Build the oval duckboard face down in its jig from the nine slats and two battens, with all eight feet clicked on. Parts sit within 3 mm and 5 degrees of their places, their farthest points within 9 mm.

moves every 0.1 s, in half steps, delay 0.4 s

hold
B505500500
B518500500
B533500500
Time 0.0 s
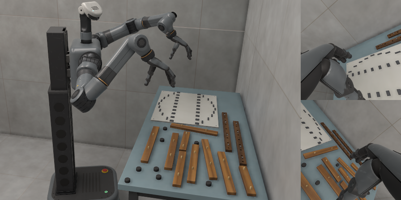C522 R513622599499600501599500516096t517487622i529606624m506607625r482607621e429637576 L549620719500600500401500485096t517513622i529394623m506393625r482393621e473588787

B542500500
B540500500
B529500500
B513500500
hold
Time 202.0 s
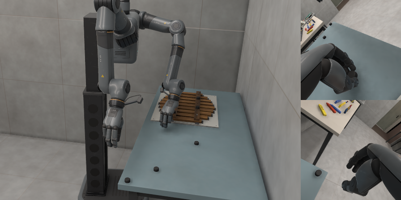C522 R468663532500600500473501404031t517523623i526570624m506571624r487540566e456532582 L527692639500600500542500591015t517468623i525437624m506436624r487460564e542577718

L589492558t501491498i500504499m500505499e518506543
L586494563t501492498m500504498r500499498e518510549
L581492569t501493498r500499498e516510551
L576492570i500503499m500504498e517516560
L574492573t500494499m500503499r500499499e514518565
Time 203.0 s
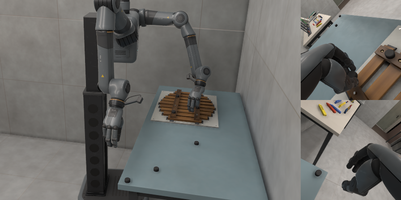C522 R468663532501600501473501404031t517523623i526570624m506571624r487540566e456531581 L568682669500600500542500591016t517469623i525437624m506437624r487459557e548568736

L543494596e491528571
L536494600e488528570
L530494602t501492498i500504499m500505498e481522567
L525494603e482520561
L518494603e481510553
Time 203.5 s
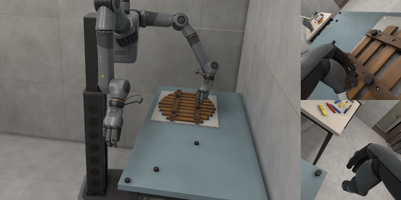C522 R468663532500600500473501404031t517523623i526570624m506571624r487540566e456531581 L584680693500600500542500591016t517469623i525437624m506436624r486457556e548574755

L512494603e485500544
L506496604e480504547
L502496603e478508548
L498500604e475506544
L493506604e477506537
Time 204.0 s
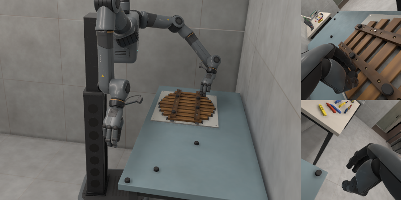C522 R468663532500600500473501404031t517523623i526570624m506571624r487540566e456532581 L592678721500600500542500591016t517469623i525437624m506437624r486457556e543579773

L492522591e484518523
L491536573e487530512
L495538541e496534499
L499532517e500526492
L501518502
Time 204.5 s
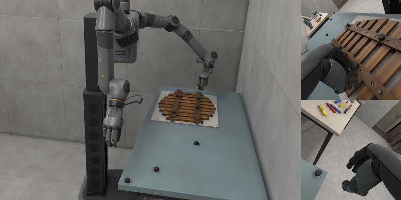C522 R468663532500600500473501404031t517523623i526570624m506571624r487540566e456532581 L592678750500600500542500591016t517469623i525437624m506437624r486457556e537580785

hold
hold
L498500501
hold
L499504502
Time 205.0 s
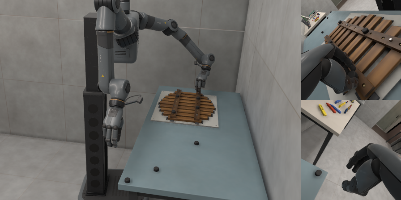C522 R468663532500600500473501404031t517523623i526570624m506571624r487540566e456532581 L591686760500600500542500591016t517469623i525437624m506437624r486457556e535587786

L497506503
L497508503
L499510502
L500510500
L500508500t500494499i500503499m500503499
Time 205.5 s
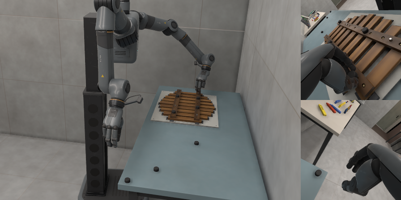C522 R468663532500600500473501404031t517523623i526570624m506571624r487540566e456532581 L591686761500600500542500591016t517469623i525437624m506437624r486457556e535588786

L500506500t500498500i500501500m500501500
Lt500501500i500499500m500499500
L500498500t500501500i500498500
L500494500t500502500i500498500m500498500
L500486500t500502500i500497500m500497500
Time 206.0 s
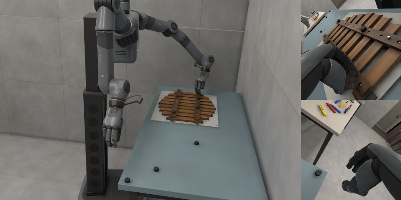C522 R468663532500600500473501404031t517523623i526570624m506571624r487540566e456532581 L591689761500600500542500591016t517469623i525437624m506437624r486457556e535590785

L498478499t500505500i500495500m500495500r500501502
L495480489r500502505
L491488475i500496500m500497500r500503506
L488496470r500502507
L490500472t500501500r500501505
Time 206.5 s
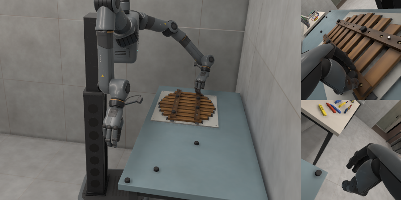C522 R468663532500600500473501404031t517523623i526570624m506571624r487540566e456532581 L591688761500600500542500591021t517472623i525435624m506434624r486457556e535589786

L493510483r500500504
L496518495
L500520500
L498524501r500500501
L498524501
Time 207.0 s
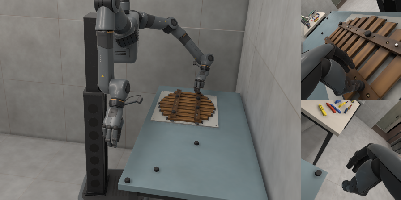C522 R468663532500600500473501404031t517523623i526570624m506571624r487540566e456532581 L588685755500600500542500591030t517476623i526430624m506430624r487460564e535584787

hold
Lt498501501
R503498503 L498524501
R502498501
Lt497502501
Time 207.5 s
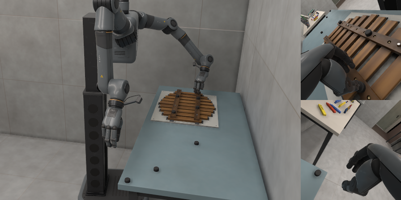C522 R468663532501600501473501404031t517523623i526570624m506571624r487540566e456532581 L588687754501600501542499591030t518476623i526430624m506430624r487460567e535585786

R512504492
R522508483500502500500 L499524502
R543512469500506500500 Lt497501501
R561516458501508502500 Lt496502501
R579522455501510502500 L499524502
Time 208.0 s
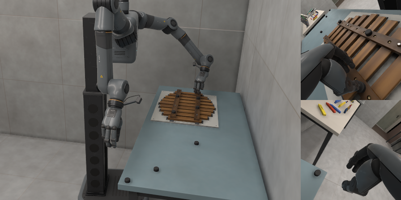C522 R467663532501600501473501404031t517523623i526570624m506571624r487540566e456532581 L588687754501600502541498591030t518477623i526430624m506430624r487460567e536585786

R589530463501512502500
R595538482499512502500
R594544503499510502500
R586548526498508501500 Lt496503501
R575550546498506501500
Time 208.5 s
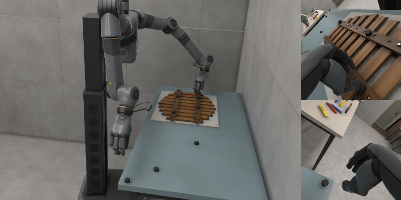C522 R479668522501600501468502405031t517523623i526570624m506571624r487540566e461538575 L588686754501600502541498591030t518476624i526430624m506430624r487460567e536585786

R565550563498504501500
R555548572498504501500
R543544573 Lt495503500
R533540568
R524530549
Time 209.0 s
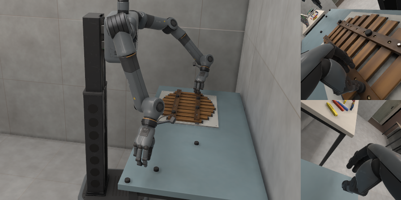C522 R501680525500600501460501408031t517523623i526570624m506571624r487540566e470554568 L588686754501600502541498591030t518476624i526430624m506430624r487460567e536585786

R514520529
R508512512 Lt496504500
hold
Lt496504501
hold
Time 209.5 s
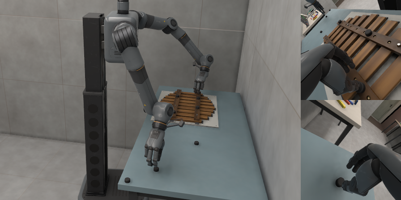C522 R511691542500600500458500409031t517523623i526570624m506571624r487540566e477566565 L588686754501600502541498591030t517476624i526430624m506430624r487460567e535585786

hold
hold
R507500502
R509498504
hold
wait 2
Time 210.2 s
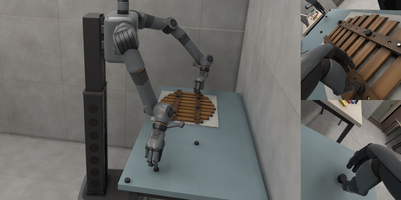C522 R511693543500600500458500409031t517523623i526570624m506571624r487540566e477567565 L588686754501600502541498591030t517477624i526430624m506430624r487460567e535585786

R504512501
R506524500501500502500
R507528502 Lt497505500
R507528502t500502500i500498500m500498500
R505522503t500505500i500496500m500495500e513514501
R505516503
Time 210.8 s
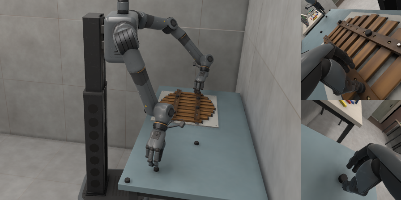C522 R512694543500600500458500409031t517523623i526570624m506571624r487540566e478568565 L588686754501600502541498591030t517476624i526430624m506430624r487460567e536585786

Rt500504500i500496500m500495500
Rt500504500i500496500m500496500 Lt496504501
R502502501t500499500i500501500m500501500
R504500501t500506498i500498499m500497499r500500499
R504488501t501514496i500494498m500494497r500500497
